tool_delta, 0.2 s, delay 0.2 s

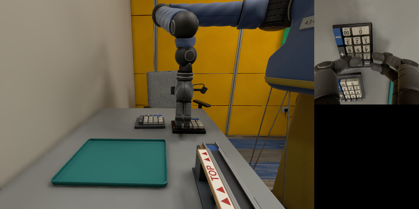R 102 249 552, 0 100 0, -16 0 -99, 23, tips 0 -24 159, 15 23 161, -15 21 160. Base. Camera 286, 0 29 96, 100 1 0

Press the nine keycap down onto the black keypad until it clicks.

R500500493500500500523t500487504i500515505m500517506 B500500500
